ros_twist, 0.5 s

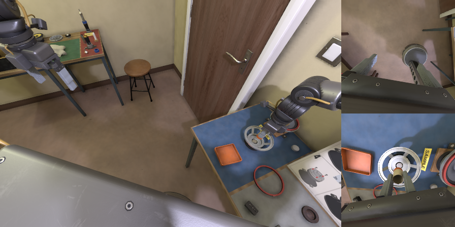R 554 -322 901, 0 0 -100, 83 -56 0, 27. L 349 459 1209, 0 0 -100, 0 -100 0, 110. Camera 120 19 1508, 57 16 -81, 27 -96 0

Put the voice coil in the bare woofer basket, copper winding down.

right_twist: {linear: {x: 0.002, y: -0.002, z: -0.008}, angular: {x: 0.00, y: 0.00, z: 0.00}}
right_gripper: {position: 0.018}
left_twist: {linear: {x: 0.000, y: 0.000, z: 0.000}, angular: {x: 0.00, y: 0.00, z: 0.00}}
left_gripper: {position: 0.110}
